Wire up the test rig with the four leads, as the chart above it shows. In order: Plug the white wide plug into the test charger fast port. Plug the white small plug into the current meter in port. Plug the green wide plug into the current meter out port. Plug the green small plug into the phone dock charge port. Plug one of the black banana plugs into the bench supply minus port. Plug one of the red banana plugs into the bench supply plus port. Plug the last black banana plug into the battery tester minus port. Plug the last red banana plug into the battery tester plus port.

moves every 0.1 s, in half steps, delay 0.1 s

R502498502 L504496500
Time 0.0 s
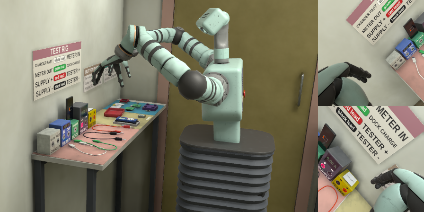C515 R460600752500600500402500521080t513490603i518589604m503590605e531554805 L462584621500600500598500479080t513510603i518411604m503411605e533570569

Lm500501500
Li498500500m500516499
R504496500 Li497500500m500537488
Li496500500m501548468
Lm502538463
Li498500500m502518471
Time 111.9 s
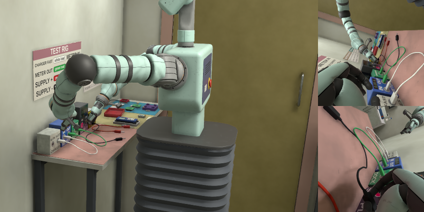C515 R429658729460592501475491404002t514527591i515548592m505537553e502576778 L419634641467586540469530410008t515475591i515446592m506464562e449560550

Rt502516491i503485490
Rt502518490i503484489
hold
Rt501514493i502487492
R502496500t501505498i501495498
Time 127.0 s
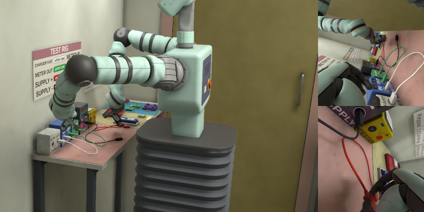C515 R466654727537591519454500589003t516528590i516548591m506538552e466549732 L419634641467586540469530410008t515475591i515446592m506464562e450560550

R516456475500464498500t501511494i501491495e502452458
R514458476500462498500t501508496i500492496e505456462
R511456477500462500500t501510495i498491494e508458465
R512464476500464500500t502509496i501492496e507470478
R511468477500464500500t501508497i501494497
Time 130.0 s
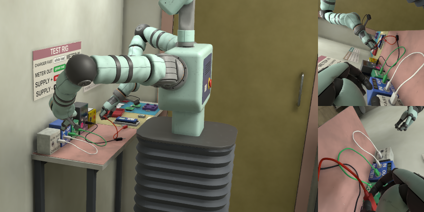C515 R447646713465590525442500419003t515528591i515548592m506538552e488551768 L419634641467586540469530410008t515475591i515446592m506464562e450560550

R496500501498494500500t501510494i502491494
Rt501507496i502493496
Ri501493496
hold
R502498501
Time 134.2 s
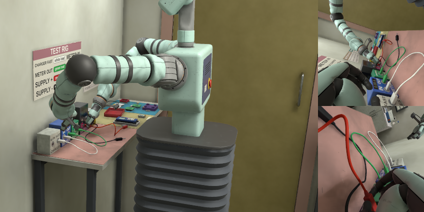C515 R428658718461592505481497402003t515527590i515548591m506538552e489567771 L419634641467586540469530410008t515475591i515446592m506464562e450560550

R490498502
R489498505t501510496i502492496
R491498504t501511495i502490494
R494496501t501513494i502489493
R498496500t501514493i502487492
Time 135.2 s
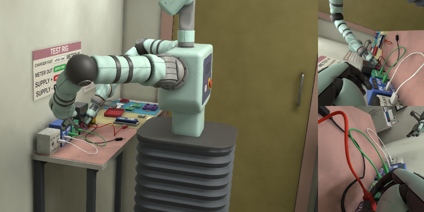C515 R426658718461592505481497402003t516527591i515548591m506538552e488567770 L419634641467586540469530410008t515475591i515446592m506464562e450560550

R504498501t500513493i502489493
R506498500t500505498i501496498
Rt500499500i499500500
Rt500498500i498501500
R508498498500502500500t500497500i499502500
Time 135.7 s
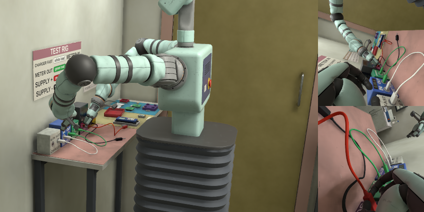C515 R426658719461592505481497402004t516526591i515549592m506538552e489567770 L419634641467586539469530410008t515475591i515446592m506464562e450560550

R512498497502504501500i500502500
R513496495503506503500t501498500
R515496494503508503500
R516498496505508503500
R512498497t500501500i500502500m500499502
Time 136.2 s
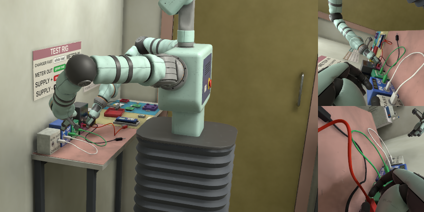C515 R430658718459591510476499403008t517524591i515551592m506538552e488564770 L419634641467586540469530410008t515475591i515446592m506464562e450560550

R506496499502502501500t499502500m500499505
Rm500500506
Rt498501500m500500505
Rt499501500m500500505
Rt499502500i500497500m500499505
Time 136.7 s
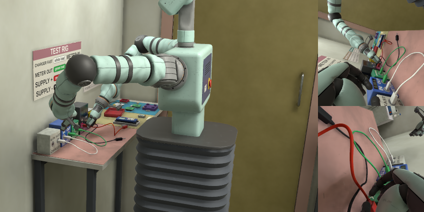C515 R430658718459591511475500403007t515525591i515553592m506538559e488563769 L419634641467586540469530410008t515475591i515446592m506464562e450560550

Rt500504500i500495500
Rt500504500
Rt500504500
hold
Rt500500499i500498499
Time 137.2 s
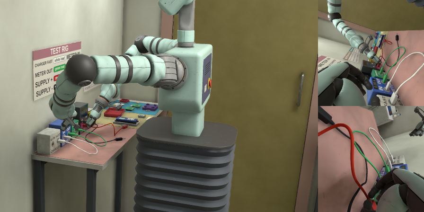C515 R430658718459591511475500403000t515530591i515548592m506537563e488563769 L419634641467586540469530410008t515475591i515446592m506464562e450560550

Rt500504497i501494497m500500498
Rt501508494i502490494m500500497
Rt501507496i502492496
Rm500500497
Rt500503499i500496498m500500497
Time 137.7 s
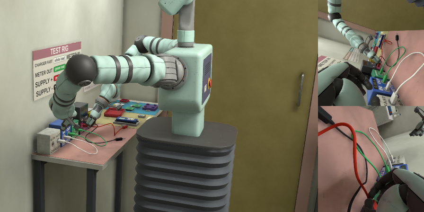C515 R430658718459591511475500403000t515531589i517545591m506537559e488563769 L419634641467586540469530410008t515475591i515446592m506464562e450560550

Rt500501500i499498500
Rm500500497
R500496500
R498498500m500500499
R496498501m500500501
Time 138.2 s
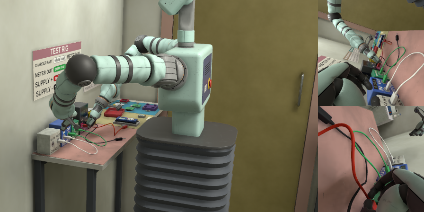C515 R430658717459591511475500403000t515530590i516545592m506537556e488564769 L419634641467586540469530410008t515475591i515446592m506464562e450560550

R494498501
R492498502m500500502
R493498504t499501500i500499500
R491498504m500500502
R489500505
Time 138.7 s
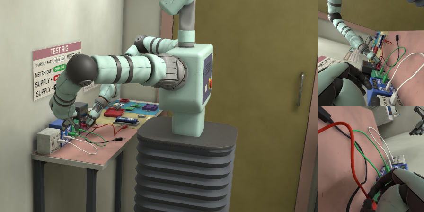C515 R429658718459591511475500403000t516530590i516545591m506537558e487564769 L419634641467586540469530410008t515475591i515446592m506464562e450560550

R487500505m500500502
R489500505
R487500505m499500502
R487500505
R487500505i500499500m499500500
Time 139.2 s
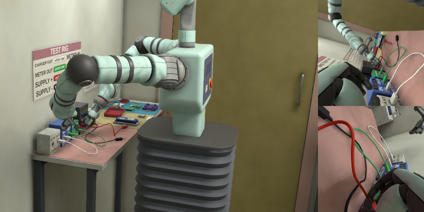C515 R428658718459591511475500403000t516530590i516545591m505537560e487565769 L420634641467586540469530410008t515475591i515446592m506464562e449560550

Rt499502500i500498500m500500499
Rt499503500m500500498
Rt499504499i500497499m501500497
R491500504m500500498
R499498502t499502500i499500500m501500500
R508498500t499498501i499505501m500500502
R508498498t499496501i499508501
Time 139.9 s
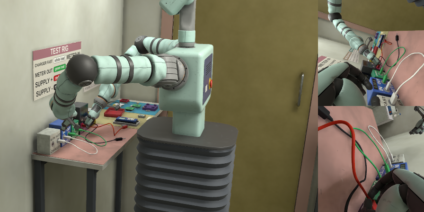C515 R428658718459590511475500403000t515530590i516546591m506537559e487564769 L419634641467586540469530410008t515475591i515446592m506464562e449560550

R508496498t499495500i499508500
R510484498t499496500m500500502
R514468497500502500500t500498500
R521448495500506500500m500500502
R527440491500510500500
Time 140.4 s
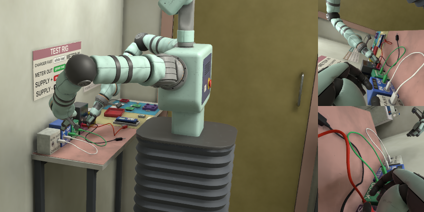C515 R431652717459590512473500404007t515525590i515554591m506537561e488557769 L419634641467586540469530410008t515475591i515446592m506464562e450560550

R526458489500522500500
R524482490500532500500e487468481
R522494490500536498500m500500501e482480480
R520496491500536500500e483492482
R520498491500536500500e483500484
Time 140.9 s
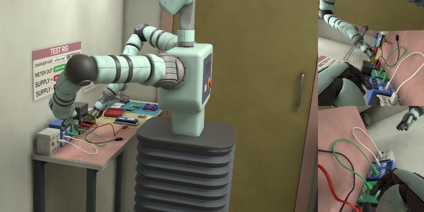C515 R437647715464591522447500415007t515525590i515554591m505537562e486549765 L419634641467586540469530410008t515475591i515446592m506464562e450560550

R523498492500536500500e490514494
R522496490500536500500e492524500
R523498492500538500500
R523500492500538500500
R518496491500536502500
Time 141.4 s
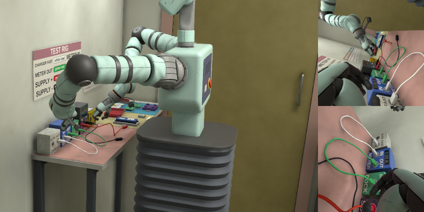C515 R443647713475591533421500439007t515525590i515554591m505537563e483554764 L419634641467586540469530410008t515475591i515446592m506464562e450560550

R518496491500536502500
R520496491500536500500e478520477
R520496491502536500500e475518473
R521498493502536500500e477524473
R521498493500536502500e477522473
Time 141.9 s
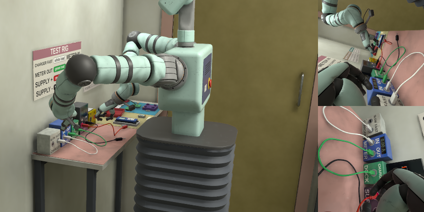C515 R449647710488591540405500470007t515525590i515554591m506537563e478560759 L419634641467586540469530410008t515475591i515446592m506464562e450560550

R521496493500536502500
R519496493500536500500
R521500493500538500500
R521502493502538500500
R520502491500536500500
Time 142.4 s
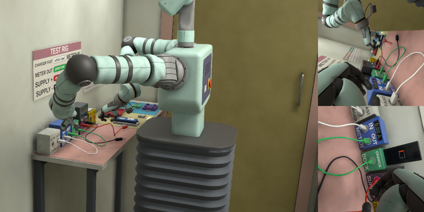C515 R454647708502591542400500505007t515525590i515554591m505537563e472565750 L419634641467586540469530410008t515475591i515446592m506464562e450560550

R520504491500536500500
R521506493500536500500
R521506493500536500500
R521508493500538500500
R521508493500538500500
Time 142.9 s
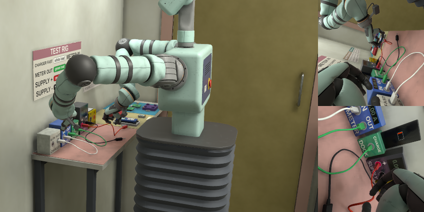C515 R460650706516591539408500538007t515525590i515554591m505537563e467566740 L419634641467586540469530410008t515475591i515446592m506464562e450560550

R524510490500536498500e475448409
R522512490501534498500e473394346
R517506494502532500500e490402341
R511502495500526502500e505444398
R508500498498516500500e506472445
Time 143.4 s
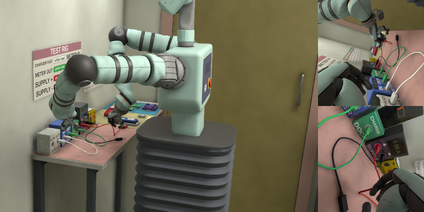C515 R465653703527591533424499564007t515525590i515554591m505537563e463548709 L419634641467586540469530410008t515475591i515446592m506464562e450560550

R507500502498508499500
hold
R503500503500500500500
hold
R502500500t499497500i499503500
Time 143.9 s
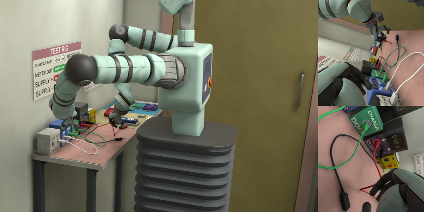C515 R466653704528591531426500567007t515525590i515554591m505537563e463547705 L419634641467586540469530410008t515475591i515446592m506464562e450560550

R502512500t499496500i499504500
R502526501e497520482
R501534504e498524476
R501536504500502500500i500501500e498526476
R502532501t500499500e499528480
